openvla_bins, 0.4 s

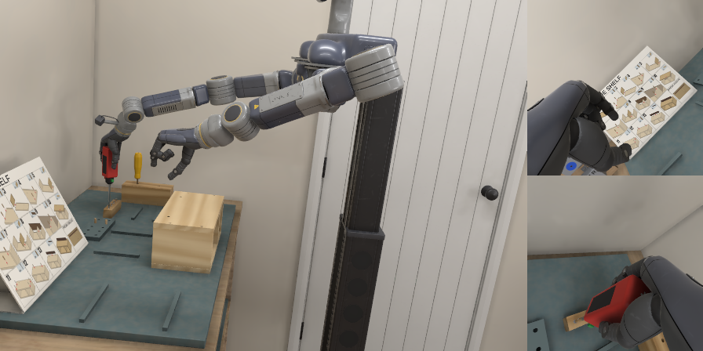R -539 -42 1774, -11 96 24, -69 -25 68, 37, tips 14 19 124, 21 70 126, 4 71 126, -13 65 122, -28 67 110. L -236 -18 1195, -49 80 34, 80 57 -18, 22, tips 15 -21 124, 15 -73 125, 7 -43 74, -10 -40 66, -21 -39 59. Base. Camera 678, 10 -96 -25

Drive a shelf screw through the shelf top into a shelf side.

128 124 128 128 128 128 58 128 128 128 128 128 128 128 128 128 128 128 128 128 128 128 128 128 128 128 128 128 59 128 128 128 128 128 128 128 128 128 128 128 128 128 128 128 128 128 128
